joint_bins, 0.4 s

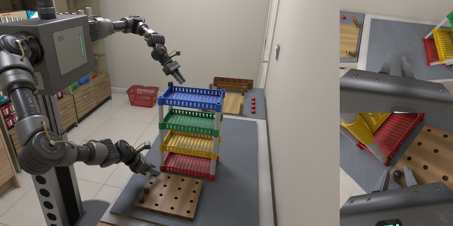R joints 45 39 -93 97 -5 -30 -114, 520 -128 58, 53 47 -71, 66 -75 0, 38. L joints 89 73 -107 121 -31 -29 -74, 545 381 292, 68 -19 -71, -26 -96 0, 24. Torso joints 930. Base. Camera 788 -986 781, -20 87 -45, 98 22 -1

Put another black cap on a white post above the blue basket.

127 126 128 123 130 131 126 89 128 128 128 128 128 128 128 56 128 128 128 128
